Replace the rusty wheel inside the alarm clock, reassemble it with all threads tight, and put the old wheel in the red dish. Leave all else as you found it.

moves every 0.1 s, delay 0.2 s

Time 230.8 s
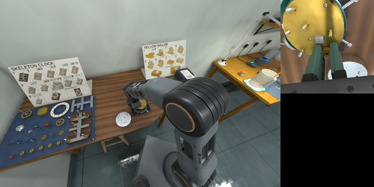C552 R498650334510599507542502409013e532547276 E517552

R501500499506554504500
R500500500506554504500
R500500500505554504500
R501500500505554504500
R501500500505553504500
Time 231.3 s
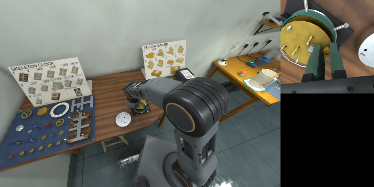C552 R498650334510599507442511419013e532547276 E517552

R501500500506553504500
R501500500505554504500
R500500500505554504500
R500500500505553504500
R500500500505553504500
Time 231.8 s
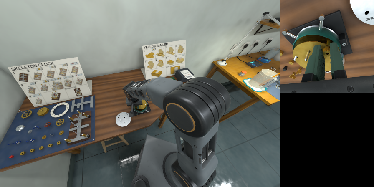C552 R498650334509599507400509503013e532547276 E517552

R500500500505553504500
R500500500505553504500
R500500500505552504500
R500500500505544504500
R500500500504533503500
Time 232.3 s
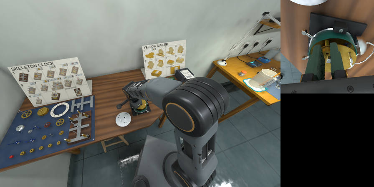C552 R498650334510599507444500583013e532548276 E517552

R500500500502519502500
hold
hold
hold
R500500500500500500510
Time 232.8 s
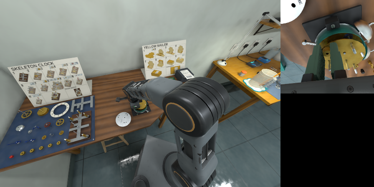C552 R498650334510599507482495598013e532548276 E517552

R500500500500500500507
hold
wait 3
R501494500500497500504
R501483499500493499500
R504471501498481499500
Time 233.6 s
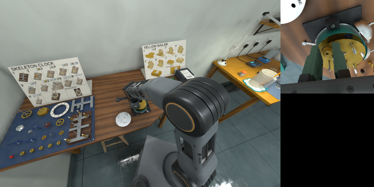C552 R498650334510599507482495598020e532548276 E517552

R510462504495464500500
R522464509494452500500
R534474513494447500500
R542490516495446500500
R544505518495445501500
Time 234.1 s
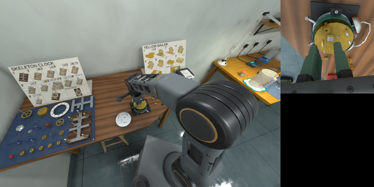C552 R502635336507600506440500580024e538544270 E517552

R543517517496445501500
R540526516496445502500
R536532515498446501500
R531537513499446500500
R523538509500450500500
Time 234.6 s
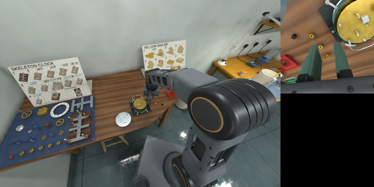C552 R524638344501600501400501495024e544544274 E517552

R515537506501456500500
R508530503501467499500
R504522501501479499500
R501514501500489500500
R500506500500495500500
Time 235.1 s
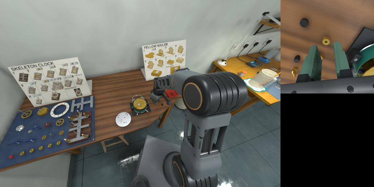C552 R535657348500600500435500424024e545550286 E517552

hold
hold
hold
R500505500
R500510500
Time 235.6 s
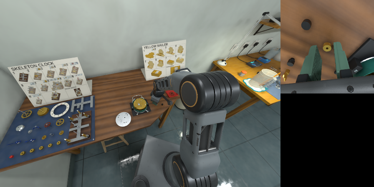C552 R535660348500600500444500417024e545551288 E517552

R500511500
R500509500
R500505500
hold
hold
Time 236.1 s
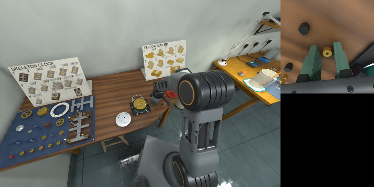C552 R535664348500600500444500417024e545552290 E517552

R500500500500500500476
hold
hold
hold
hold
hold
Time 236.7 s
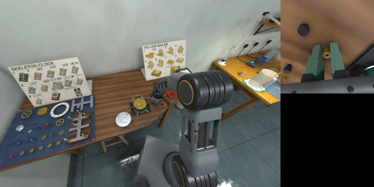C552 R535665348500600500444500417014e545553291 E517552

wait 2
R500489499500488500500
R500478499500474500500
R498469499500460500500
R496467498500450500500
R493466497500444500500
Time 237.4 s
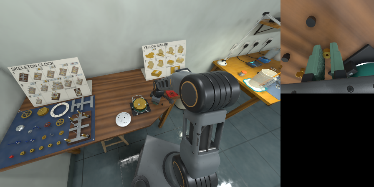C552 R535659348500600500465500406013e545551288 E517552

R490467495500443500500
R485471493500443499500
R479476490500443500500
R474485487500443500500
R471495486500444500500
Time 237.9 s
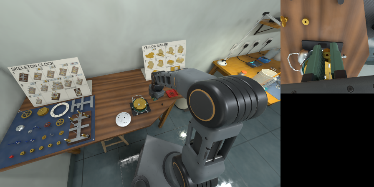C552 R529642346501600500560500420013e545545278 E517552

R472506487500447500500
R476513489500451500500
R485514492500462500500
R492511496500474501500
R497507499500487501500
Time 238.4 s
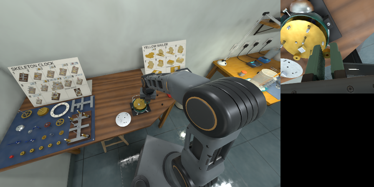C552 R516643339501600500600499502013e542545274 E517552

R499503500
hold
hold
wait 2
R500502500
R500504500
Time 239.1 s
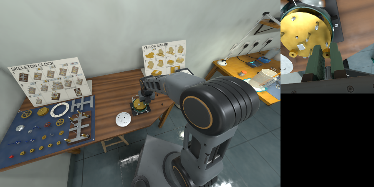C552 R515645339500600500598500518013e541545275 E517552

R500506500
R500506500
R500506500
R500505500
R500505500
